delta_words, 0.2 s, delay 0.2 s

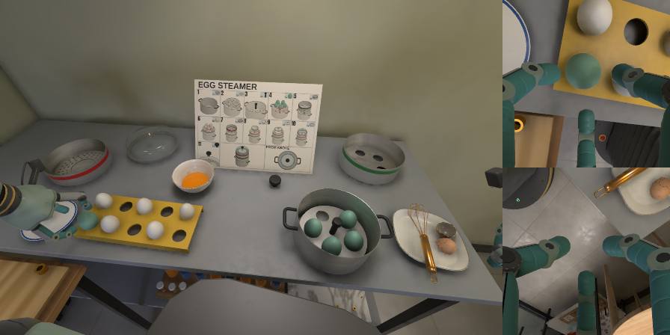R 416 349 153, 0 100 0, 98 0 18, 36, tips 0 -26 146, 22 13 147, -22 13 147. L -448 472 315, 9 91 41, 80 -31 52, 54, tips 0 35 147, 31 -18 147, -30 -17 146. Base. Head 14 44. Camera 566, 0 70 72, 100 0 0

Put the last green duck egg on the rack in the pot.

R away 1 close 1t500500500i500500499m501499499 L right 1 down 39 away 11 tipaway 0 open 1t500500500i501500500m500500500 B500500500
